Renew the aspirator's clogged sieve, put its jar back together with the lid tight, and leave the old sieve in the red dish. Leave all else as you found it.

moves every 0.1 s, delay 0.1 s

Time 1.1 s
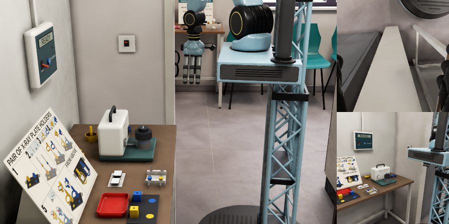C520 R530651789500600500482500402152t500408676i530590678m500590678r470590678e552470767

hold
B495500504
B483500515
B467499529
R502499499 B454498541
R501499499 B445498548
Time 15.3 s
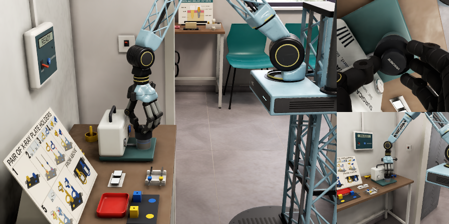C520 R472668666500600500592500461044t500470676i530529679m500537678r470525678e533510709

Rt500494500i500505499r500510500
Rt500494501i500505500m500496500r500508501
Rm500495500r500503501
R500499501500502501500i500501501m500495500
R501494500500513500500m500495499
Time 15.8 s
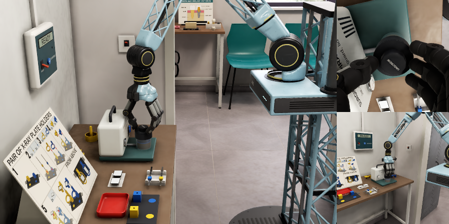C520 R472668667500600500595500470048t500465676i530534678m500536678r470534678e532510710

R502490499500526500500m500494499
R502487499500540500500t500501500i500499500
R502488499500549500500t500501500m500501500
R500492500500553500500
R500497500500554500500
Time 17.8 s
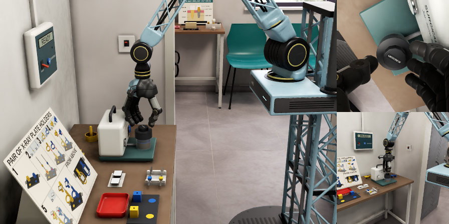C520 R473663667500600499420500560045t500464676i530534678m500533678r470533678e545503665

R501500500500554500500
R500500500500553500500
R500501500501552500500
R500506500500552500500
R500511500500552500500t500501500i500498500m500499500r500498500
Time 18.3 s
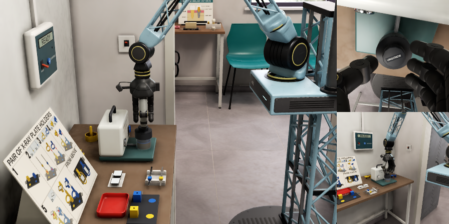C520 R473663666500600500513500599045t500464676i530534678m500533678r470533678e548508649

R500513500500546500500t500505500i500495500m500496500r500495500
R499512499500536500500t500508500i500494500m500492500r500494500
R499507499500521500500t500505500i500494500m500495500r500494500
R499503499t500505500i500494500m500501500r500494500
R499502498500491500500t500504499i500498499m500498500r500498499
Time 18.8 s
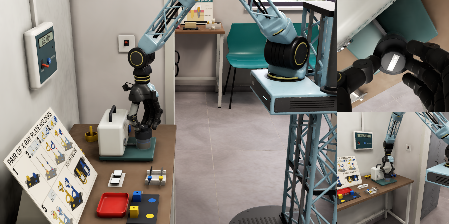C520 R473667666500600500569500573037t500469676i530529679m500530678r470528678e546513641

R499502498500478500500t500513496i500493498m500493499r500495498
R500501498500464500500t500522492i500487496m500487497r500491497
R500501498500453500500t500525490i500484495m500485496r500489496
R501501498499447500500
R502501499499445500500m500484496r500496499
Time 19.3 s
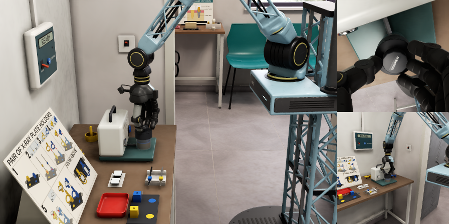C520 R473668666500600501523499597036t500472676i530531679m500532678r470516675e545510649

R502501499499444500500r500499500
R502501499499443500500
R501501499499443499500
R501501499499444499500
R501501499499444499500
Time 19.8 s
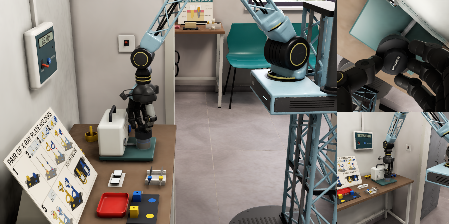C520 R474667666500600501432499573036t500473675i530532679m500533678r470514674e543505663

R501501499499444499500
R501501499499444499500e493498528
R501501499499443499500
R501501499499442498500
R500501499500441498500
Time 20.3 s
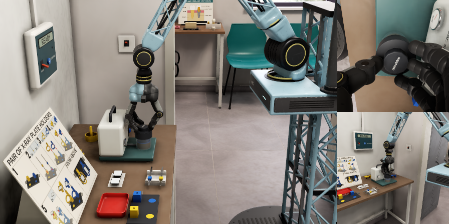C520 R474667668499600501400499494036t500473675i530532679m500533678r470514674e541504674

R501501498500441499500
R501501498500441499500
R501501498500441498500
R501501498501441498500
R501501498501442499500
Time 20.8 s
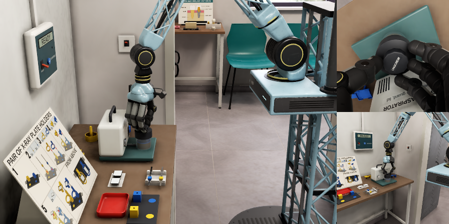C520 R472667668499600500463499407036t500473675i530532679m500532678r470514674e537505692

R502501498501443499500
R502501498501444499500
R502501498501444499500
R502501499501444500500
R502501499500445500500e494508523
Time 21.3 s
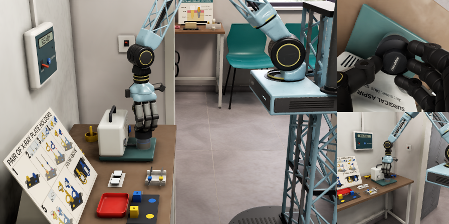C520 R472667667500600500558500418036t500472676i530531679m500531677r470514674e534508705

R501501499500452500500t500516493i500490496m500490498r500506501
R501501499501462500500t500497499i500505499m500505500r500521504
R502501500501476500500t500479500i500514500m500516501r500526504
R503501500t500475500i500517500m500518501r500530502
R503499500500505501500t500477500i500517500m500522501
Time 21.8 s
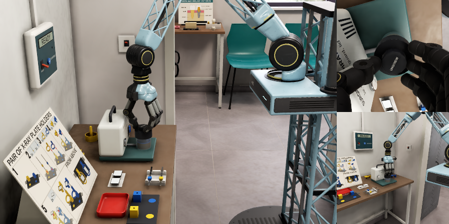C520 R472667667501600500595500468042t500468675i530534678m500533677r470530678e532510712

R502497500500516501500t500485500
R500496500500529500500t500490500i500505500m500505500
R500498500499540500500t500496500m500499500
R499499500500545500500t500501500
R500499500500546500500
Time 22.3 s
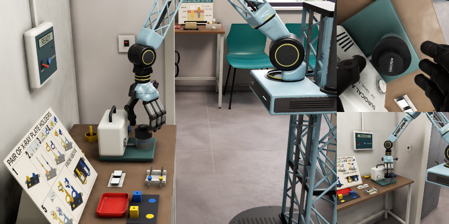C520 R473667667500600500571500429084t500445676i530550678m500552678r470550678e535507704

R500499500500546500500
R501500500500547500500t500502500
R500505500500547500500
R500512500500546500500i500499500m500499500r500499500
R500515500500539500500t500504500i500495500m500495500r500495500
